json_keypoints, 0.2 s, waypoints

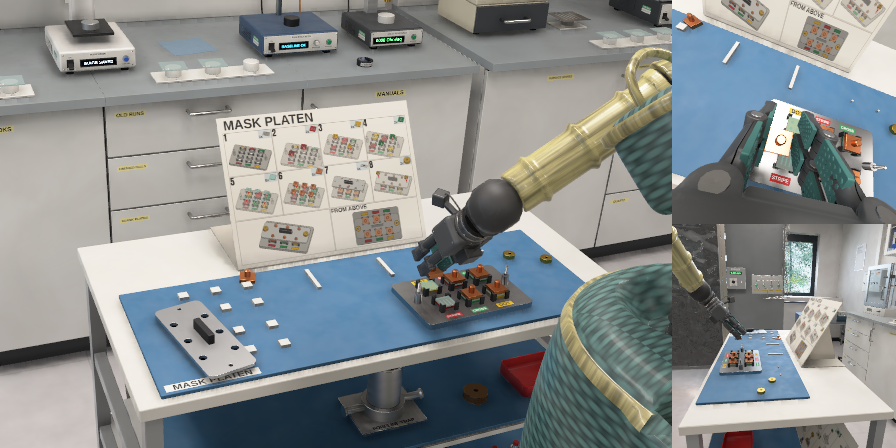R 672 -96 119, 65 0 -76, 0 -100 -1, 29. Camera -551 823 963, 77 -45 -46, -48 -88 6
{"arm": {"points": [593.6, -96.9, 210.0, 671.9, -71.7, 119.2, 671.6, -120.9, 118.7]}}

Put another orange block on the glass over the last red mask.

{"arm": {"points": [580.7, -113.5, 191.2, 659.0, -96.3, 99.7, 657.4, -136.7, 99.6]}}
